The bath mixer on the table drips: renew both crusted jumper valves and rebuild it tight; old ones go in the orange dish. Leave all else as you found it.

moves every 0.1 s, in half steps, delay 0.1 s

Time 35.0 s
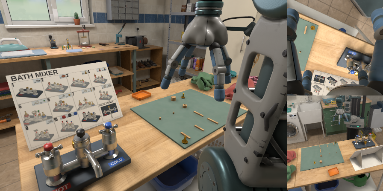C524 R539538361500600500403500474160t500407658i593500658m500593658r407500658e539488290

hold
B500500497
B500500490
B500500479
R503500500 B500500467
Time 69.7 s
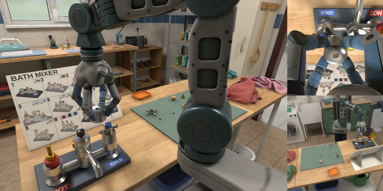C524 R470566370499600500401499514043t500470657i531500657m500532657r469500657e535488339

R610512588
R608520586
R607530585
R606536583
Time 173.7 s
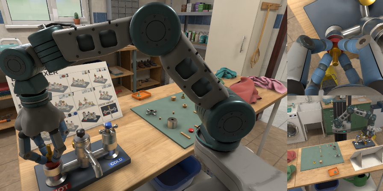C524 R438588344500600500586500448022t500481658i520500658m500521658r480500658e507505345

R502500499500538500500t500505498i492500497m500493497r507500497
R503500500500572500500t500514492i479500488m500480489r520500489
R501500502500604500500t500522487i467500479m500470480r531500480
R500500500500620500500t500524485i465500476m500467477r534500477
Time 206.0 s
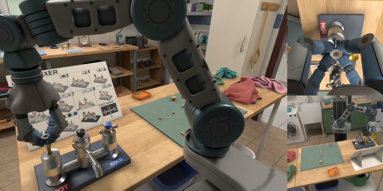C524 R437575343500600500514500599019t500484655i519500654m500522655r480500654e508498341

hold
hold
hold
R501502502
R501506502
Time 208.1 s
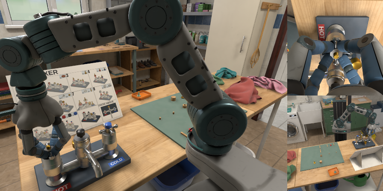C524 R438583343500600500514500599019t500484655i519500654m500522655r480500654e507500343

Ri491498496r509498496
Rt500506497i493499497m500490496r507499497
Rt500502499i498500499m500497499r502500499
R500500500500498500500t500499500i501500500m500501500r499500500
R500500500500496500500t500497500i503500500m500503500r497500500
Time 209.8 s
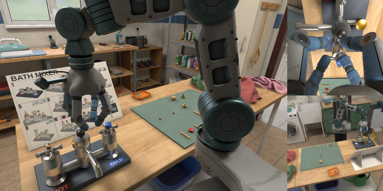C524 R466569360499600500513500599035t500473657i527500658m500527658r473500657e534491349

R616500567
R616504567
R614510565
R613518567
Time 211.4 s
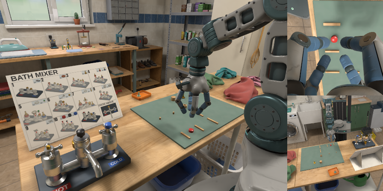C524 R554590411500600500513500599035t500473657i527500658m500527658r473500657e582488354

R511542506
R500528500
hold
hold
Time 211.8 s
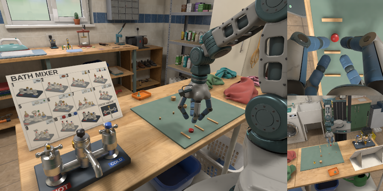C524 R557597412500600500513500599035t500473657i527500658m500527658r473500657e581490359

hold
R500520500
R500542500
R500558500
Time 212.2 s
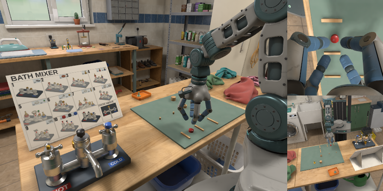C524 R557601412500600500514500599035t500473657i527500658m500527658r473500657e580490362

R500562500
R500552500
R500536500
R502518499
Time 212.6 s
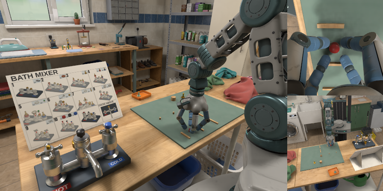C524 R557612412500600500514500599035t500473657i527500658m500527658r473500657e577493369

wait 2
R500500500
hold
Rt500504500i495500500m500495500r504500500
hold
Rt500504500i495500500m500494500
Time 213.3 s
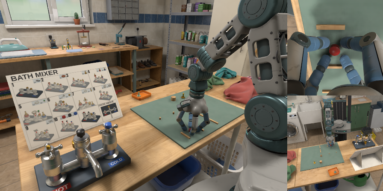C524 R557612412500600500514500599032t500474657i526500658m500526658r474500657e577493369

Rt500504501i495500500m500494500r504500501
Rt500504501i495500500m500494500r504500501
Rt500505500i495500500m500494499r504500500
Rt500506500i495500500m500494500r506500500
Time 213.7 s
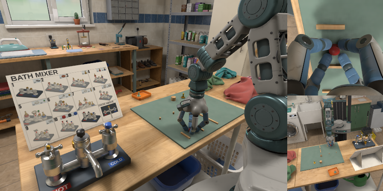C524 R557612412500600500514500599023t500479658i520500658m500521658r478500658e577493369

Rt500507500i494500500m500499500r506500500
Rt500503498i496500498m500495498r504500498
Rt500506496i491500495m500489494r509500495
Rt500509494i486500492m500484492r514500492
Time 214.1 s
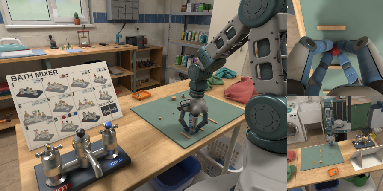C524 R557612412500600500513500599019t500481659i518500659m500519659r481500659e577493369

Ri486500492m500485492r514500492
hold
Rr513500493
Rm500486493
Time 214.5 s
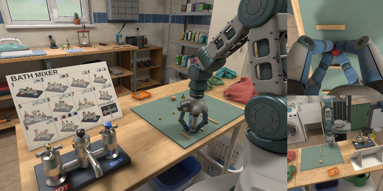C524 R557612412500600500514500599016t500482657i517500657m500517657r482500657e576493369

hold
hold
R500482500
R500460500
R496430498
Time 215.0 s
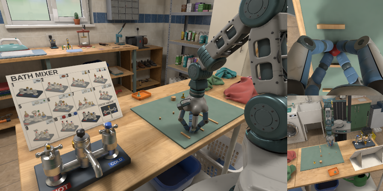C524 R557610412500600500514500599016t500482657i517500657m500517657r481500657e577493368

R490408495
R470398484
R445404470e512488447
R417428453e500494463
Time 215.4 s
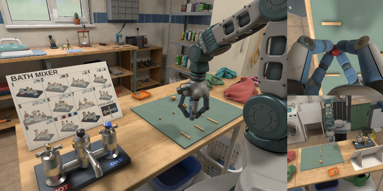C524 R551589409500600501514499599016t500482657i517500657m500517657r481500657e582488354

R399450441
R387462436
R383466435
R386466435
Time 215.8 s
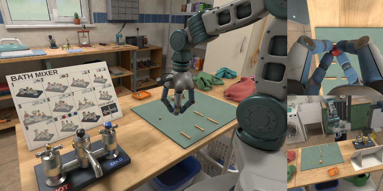C524 R529580397500600501514499599016t500482657i517500657m500517657r482500657e577488350

R387466433
R387466433
R386468435
R386472435
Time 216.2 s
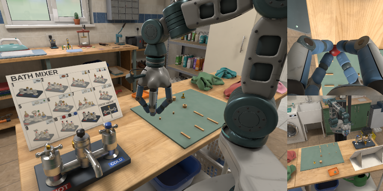C524 R506573383500600501514499599016t500482657i517500657m500517657r481500657e567488351

R386478435
R386486435
R384492433
R384496433
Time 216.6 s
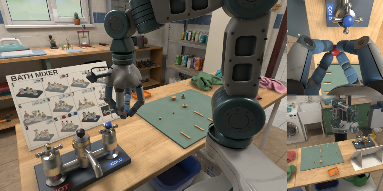C524 R482569369501600500514500599016t500482657i517500657m500517657r482500657e549488351

R384498433
R384500433
R384502433
R390502437
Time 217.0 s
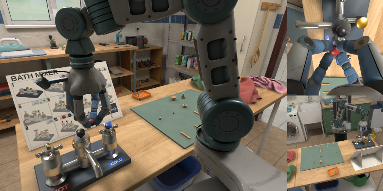C524 R461569357501600500514500599016t500482657i517500657m500517657r482500657e533490349

R398504440e408530479
R416510451
R435518464
R460526479i487501493m500485492r513501494
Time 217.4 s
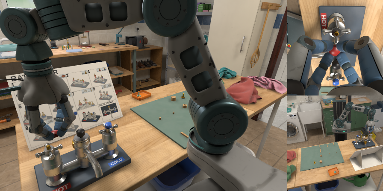C524 R439571345501600500514500599016t500482657i517500657m500517657r482500657e511497343

R485530492
R500520500t500508496i487501493r513501494
R501508502i487501493r513501494
Ri487501493r513501493
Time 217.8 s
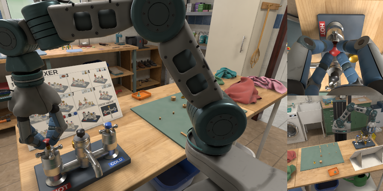C524 R437575344500600500514500599016t500482657i517500657m500517657r481500657e508499342

R501500502i487501493r513501493
Ri487501493r513501493
R501502502i487501493r513501494
R500506500i487501493r513501494
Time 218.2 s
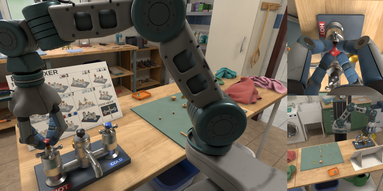C524 R437576344500600500514500599016t500482657i517500657m500517657r482500657e509499343

R500508500i487501493r513501494
R500510500i487501494r513501494
R501510502i487501494r513501494
R501510502i487501494r513501494
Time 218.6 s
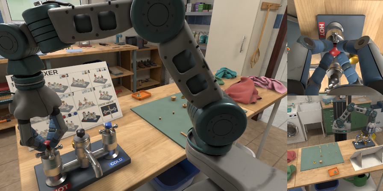C524 R437577344500600500514500599016t500482657i517500657m500517657r481500657e508499343

R500508500i487501493r513501494
Ri487501493r513501494
Ri487501493r513501494
Ri487501493r513502493
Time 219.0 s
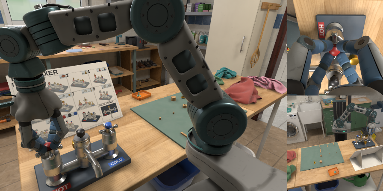C524 R437579344500600500514500599016t500482657i517500657m500517657r481500657e508499343

Ri487502493r513502493
Ri487502493r513502493
R500502500i487502493r513502494
R500506500i487502493r513502494
R500506500i487502493r513502494
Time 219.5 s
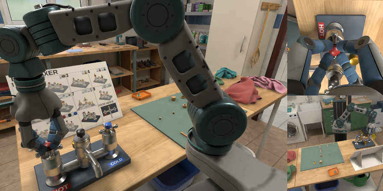C524 R437579344500600500514500599016t500482657i517500657m500517657r481500657e508499343

R500508500i487502494r513502494
R500510500i487502494r513502494
R500512500i487502494r513502494
Ri487502494r513502494
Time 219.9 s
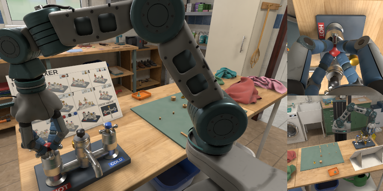C524 R437579344500600500514500599016t500482657i517500657m500517657r481500657e508499343

Ri487502494r513502494
Ri487502494r513502494
R498500501i487502494r513502494
R500500500i487502494r513502494
Ri487502493r513502494
R500502500i487502494r513502494
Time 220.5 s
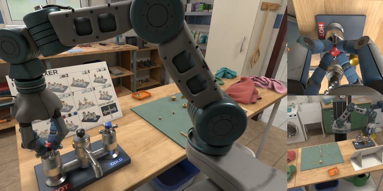C524 R437579344500600500514500599016t500482657i517500657m500517657r481500657e508499343

Ri487502494r513502494
Ri487502494r513502494
Rt500506497i490501495m500489494r510501495
Rt500502499i497500498m500496498r503500498
R500500500500498500500t500499500i501500500m500501500r499500500
R500500500500496500500t500497500i503500500m500503500r497500500
R500498500t500495500i505500500m500505500r495500500
R500484500t500489500i512500500m500512500r489500500
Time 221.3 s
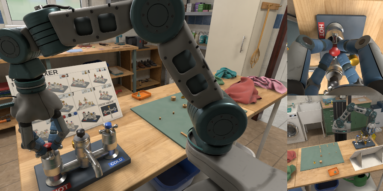C524 R437579344500600500512500599022t500479657i520500657m500520657r478500657e508499343

R500464500t500491500i510500500m500510500r492500500
R500440500500502500500t500495500m500507500
R500428500
R500430500500502500500
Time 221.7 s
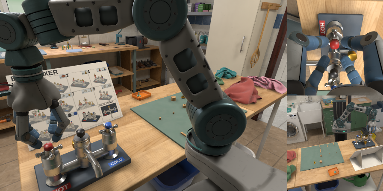C524 R437570344500600500513500599040t500470657i529500657m500529657r471500657e509498342

R502442499500502500500
R500466500
hold
hold
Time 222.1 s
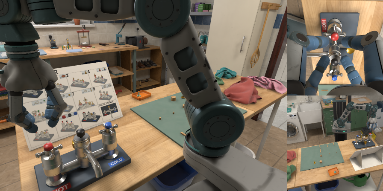C524 R437560344499600500514500599040t500471657i530500657m500530657r471500657e510496342

hold
hold
B500500498
B500500493
B500500484
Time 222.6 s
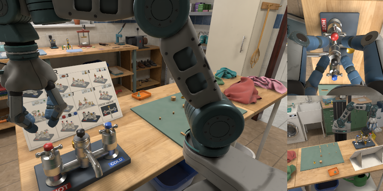C524 R438561345500600500514500599040t500471657i530500657m500530657r471500657e510497342

B500500475
R501500502 B500500467
B500500460
R501500502500502500500 B500500453
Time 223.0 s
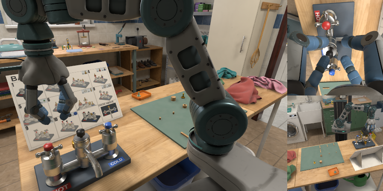C524 R442561355500600500522500598040t500471657i530500657m500530657r471500657e513497346

B500500447
R501498502 B500500441
R501498502 B500500436
B500500431
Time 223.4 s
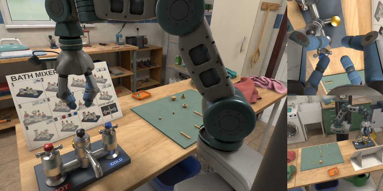C524 R456560379500600500541500591040t500471657i530500657m500530657r471500657e525496357

R501500502 B500500426
B500500422
B500500420
B500500418
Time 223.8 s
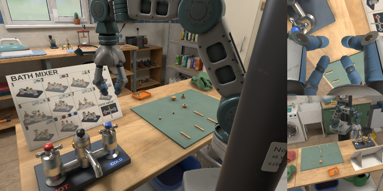C524 R479561404500600500561500579040t500471657i530500657m500530657r471500657e541497367

R502500499 B500500416
B500500416
B500500417
B500500419
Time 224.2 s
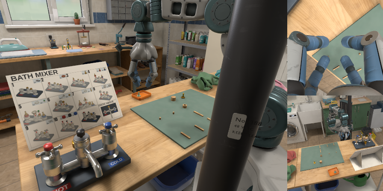C524 R506561422500600500577500564040t500471657i530500657m500530657r471500657e556496371

B500500420
B500500423
B500500427
B500500433
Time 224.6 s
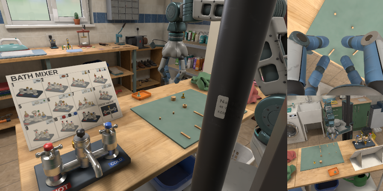C524 R542561435500600500591500542040t500471657i530500657m500530657r471500657e579496373

B500500438
B500500443
B500500449
B500500457
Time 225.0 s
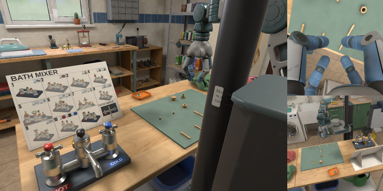C524 R565561438500600500596500527040t500471657i530500657m500530657r471500657e590496372

R497500500 B500500464
B500500472
B500500480
B500500488
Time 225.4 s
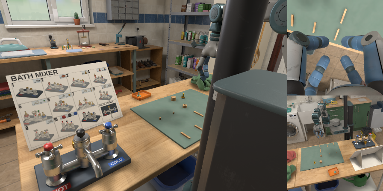C524 R579561439500600500599500517040t500471657i530500657m500530657r471500657e599496369

R497500500 B502500495
B508500499
B519500501
B531500501
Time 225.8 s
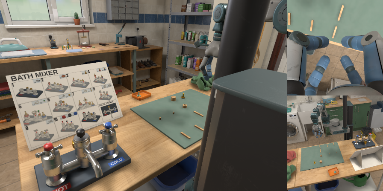C524 R583560440500600501599500516040t500471657i530500657m500530657r471500657e603496371

B542500500
B551500500
B558500500
B563500500
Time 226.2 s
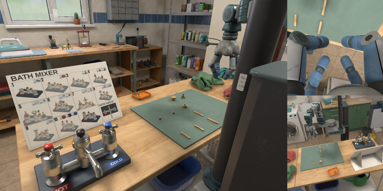C524 R601561453500600500599500516040t500471657i530500657m500530657r471500657e620496383

B564500500
B562500501
B558500501
B551500500
